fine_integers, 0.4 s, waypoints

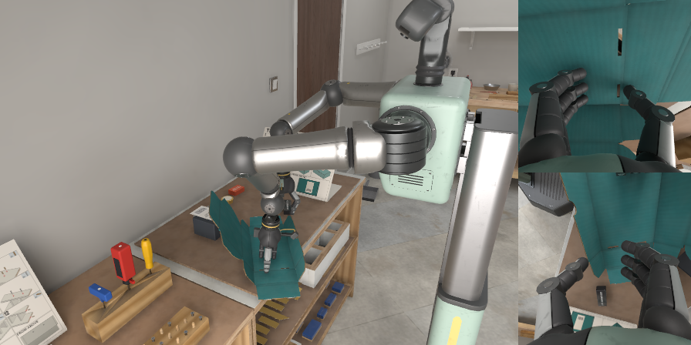R 501 -84 953, -1 0 -100, 88 48 -1, 49, tips 0 -34 145, 23 33 146, 0 33 147, -23 33 146. L 475 95 851, 10 1 -99, -43 90 -3, 54, tips 0 38 145, 23 -35 147, 0 -33 146, -23 -33 146. Base. Camera -42 1019 1654, 46 -79 -40, -87 -49 -3
50076,-8366,95294,-16011,-26904,52,4922,0,-3407,14499,2303,3269,14639,0,3286,14689,-2303,3281,14638,47501,9540,85108,-6672,29652,-128,5356,0,3834,14514,2303,-3491,14664,0,-3293,14633,-2303,-3315,14609,0,0,0

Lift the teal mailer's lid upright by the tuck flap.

50153,-8345,95261,-16013,-26904,67,4954,0,-3453,14505,2303,3182,14616,0,3222,14683,-2303,3282,14633,46476,9475,84319,-5533,29866,153,5074,0,3571,14509,2303,-2550,14674,0,-3324,14635,-2303,-3348,14613,1261,-2416,610
